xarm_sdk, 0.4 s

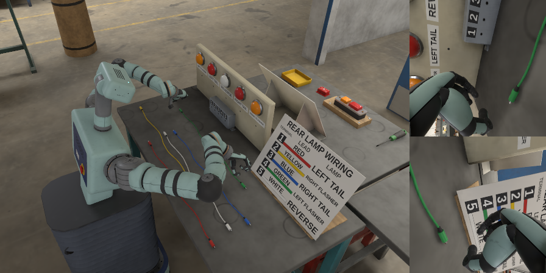R 542 -319 77, 2 -57 -82, 100 0 3, 14, tips 14 21 91, 15 57 91, 6 37 62. L 544 317 78, 3 57 -82, -100 0 -3, 14, tips 14 -21 91, 15 -58 92, 5 -36 63. Base. Camera -56 -1078 1089, 37 67 -65, 88 -48 -1
right.set_servo_cartesian([541.9, -319.0, 77.2, 177.8, 35.0, 88.5])
right.set_gripper_position(144)
right.move_thumb(14.1, 20.8, 90.7)
right.move_index(14.6, 57.4, 91.4)
right.move_middle(5.7, 36.6, 62.3)
left.set_servo_cartesian([544.4, 317.5, 77.8, -177.8, 35.0, -88.8])
left.set_gripper_position(143)
left.move_thumb(14.1, -20.9, 90.9)
left.move_index(14.6, -57.6, 91.7)
left.move_middle(5.0, -36.5, 62.7)
base.move(0.0, 0.0, 0.0)

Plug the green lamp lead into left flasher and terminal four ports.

right.set_servo_cartesian([544.4, -319.1, 39.6, 177.8, 35.0, 88.4])
right.set_gripper_position(146)
right.move_thumb(14.2, 20.5, 90.8)
right.move_index(14.6, 57.5, 91.5)
right.move_middle(5.7, 36.6, 62.4)
left.set_servo_cartesian([545.5, 317.0, 40.3, -177.7, 34.9, -88.9])
left.set_gripper_position(145)
left.move_thumb(14.2, -20.7, 91.0)
left.move_index(14.6, -57.8, 91.8)
left.move_middle(5.8, -36.5, 62.3)
base.move(0.2, 0.1, 0.0)
